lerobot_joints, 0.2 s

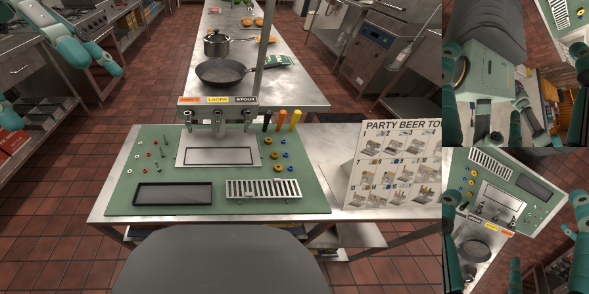R joints 153 0 -115 57 -80 140 90, 383 7 1372, 0 0 -100, 0 100 0, 142, tips 0 -82 147, 71 41 147, -71 41 147. L joints 110 50 -57 104 -81 133 30, 308 185 1275, -28 -50 -82, 96 -14 -24, 142, tips 0 82 147, 71 -41 147, -71 -41 147. Torso joints 350. Base. Head 0 48. Camera 104 2 1383, 67 0 -74, 0 -100 0
{"right_j1.pos": 153.0, "right_j2.pos": 0.4, "right_j3.pos": -114.8, "right_j4.pos": 57.4, "right_j5.pos": -79.9, "right_j6.pos": 140.0, "right_j7.pos": 89.6, "right_grip.pos": 100, "right_thumb_x.pos": 0.0, "right_thumb_y.pos": -81.8, "right_thumb_z.pos": 146.7, "right_index_x.pos": 70.7, "right_index_y.pos": 40.8, "right_index_z.pos": 146.7, "right_middle_x.pos": -70.7, "right_middle_y.pos": 40.8, "right_middle_z.pos": 146.7, "left_j1.pos": 109.5, "left_j2.pos": 49.8, "left_j3.pos": -56.7, "left_j4.pos": 103.7, "left_j5.pos": -81.4, "left_j6.pos": 132.5, "left_j7.pos": 29.7, "left_grip.pos": 100, "left_thumb_x.pos": 0.0, "left_thumb_y.pos": 82.0, "left_thumb_z.pos": 146.6, "left_index_x.pos": 71.1, "left_index_y.pos": -41.0, "left_index_z.pos": 146.5, "left_middle_x.pos": -71.1, "left_middle_y.pos": -41.0, "left_middle_z.pos": 146.5, "t1.pos": 350.5, "forward.pos": 0.0, "left.pos": 0.0, "turn_left.pos": 0.0, "pan.pos": 0.1, "tilt.pos": 47.9}

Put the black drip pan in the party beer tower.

{"right_j1.pos": 153.1, "right_j2.pos": 0.3, "right_j3.pos": -115.0, "right_j4.pos": 57.2, "right_j5.pos": -80.0, "right_j6.pos": 140.2, "right_j7.pos": 89.3, "right_grip.pos": 100, "right_thumb_x.pos": 0.0, "right_thumb_y.pos": -81.8, "right_thumb_z.pos": 146.7, "right_index_x.pos": 70.7, "right_index_y.pos": 40.8, "right_index_z.pos": 146.8, "right_middle_x.pos": -70.7, "right_middle_y.pos": 40.8, "right_middle_z.pos": 146.8, "left_j1.pos": 114.6, "left_j2.pos": 48.2, "left_j3.pos": -65.8, "left_j4.pos": 106.7, "left_j5.pos": -90.0, "left_j6.pos": 133.8, "left_j7.pos": 27.4, "left_grip.pos": 100, "left_thumb_x.pos": 0.0, "left_thumb_y.pos": 82.0, "left_thumb_z.pos": 146.6, "left_index_x.pos": 71.1, "left_index_y.pos": -41.0, "left_index_z.pos": 146.5, "left_middle_x.pos": -71.1, "left_middle_y.pos": -41.0, "left_middle_z.pos": 146.5, "t1.pos": 349.9, "forward.pos": 0.0, "left.pos": 0.0, "turn_left.pos": 0.0, "pan.pos": 0.1, "tilt.pos": 47.9}
